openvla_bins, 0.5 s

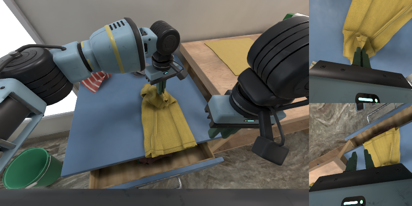R 163 77 305, 0 61 79, -100 -1 0, 22. L 26 -50 496, 0 62 78, -87 39 -30, 3. Base. Head 0 52. Camera 569, 0 -62 -79

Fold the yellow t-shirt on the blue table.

128 128 128 128 128 128 51 121 120 124 128 134 136 0 128 128 128 128 128
